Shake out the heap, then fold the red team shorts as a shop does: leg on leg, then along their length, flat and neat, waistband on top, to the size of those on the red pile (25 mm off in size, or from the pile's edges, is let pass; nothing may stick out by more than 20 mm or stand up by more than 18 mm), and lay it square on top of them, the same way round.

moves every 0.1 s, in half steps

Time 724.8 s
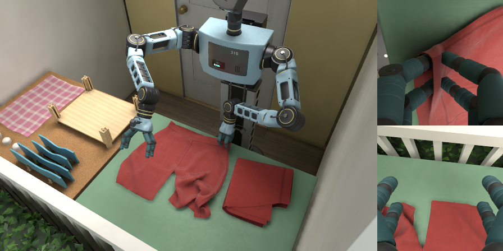C547 R434738440473572436408500539099t519442631i519557631m481557631r481442631e430690549 L527808499483594470453466419000t519507628i519493629m481494629r481507629e589731467

L475500546500504500500 B510512507
L474498545500506500500 B510512507
L477498542 B509511507
L481498538e462510509 B508510507
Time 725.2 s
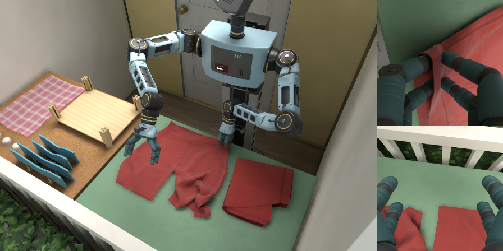C547 R439738431474572436407500537099t519442631i519557631m481557631r481442631e432690540 L526808500483594470452466419000t519507628i519493629m481494629r481507629e587734464

L482500534500502500500 B507509506
L484500532501504501500 B507508504
L485500528 B506507504
L490498521 B505505503
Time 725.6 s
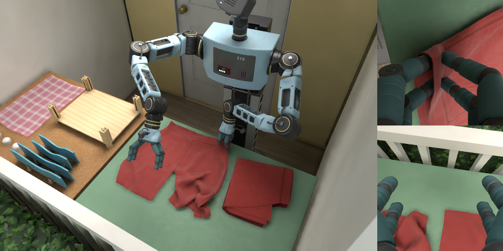C547 R443738426475572435407500536099t519442631i519557631m481557631r481442631e435690535 L526808500482594471452466419000t519507628i519493629m481494629r481507629e585736462

L493498515 B503503502
hold
hold
L499500504
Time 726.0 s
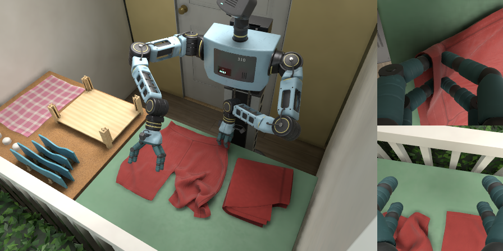C547 R444738424476572435406500535099t519442631i519557631m481557631r481442631e435690533 L526808501482594471452466419000t519507628i519493629m481494629r481507629e585737462

L500500503
hold
hold
hold
